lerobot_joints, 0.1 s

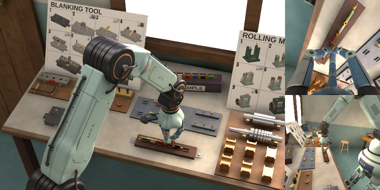R joints 30 32 107 6 37 -27, 381 -243 848, -6 1 -100, 99 -13 -6, 0, tips 0 -11 146, 5 4 146, -6 3 146. Torso joints 255. Camera -641 -396 2171, 67 16 -73, 18 -98 -5
{"j1.pos": 30.3, "j2.pos": 31.7, "j3.pos": 106.6, "j4.pos": 5.7, "j5.pos": 37.3, "j6.pos": -27.0, "grip.pos": 0, "thumb_x.pos": 0.0, "thumb_y.pos": -11.2, "thumb_z.pos": 146.0, "index_x.pos": 5.0, "index_y.pos": 3.6, "index_z.pos": 145.6, "middle_x.pos": -5.8, "middle_y.pos": 3.4, "middle_z.pos": 145.7, "t1.pos": 255.0}

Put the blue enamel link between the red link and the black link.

{"j1.pos": 30.2, "j2.pos": 31.8, "j3.pos": 107.0, "j4.pos": 5.8, "j5.pos": 36.8, "j6.pos": -27.1, "grip.pos": 5, "thumb_x.pos": 0.0, "thumb_y.pos": 4.5, "thumb_z.pos": 137.2, "index_x.pos": -12.4, "index_y.pos": -7.4, "index_z.pos": 132.3, "middle_x.pos": 13.4, "middle_y.pos": -7.5, "middle_z.pos": 132.2, "t1.pos": 255.0}
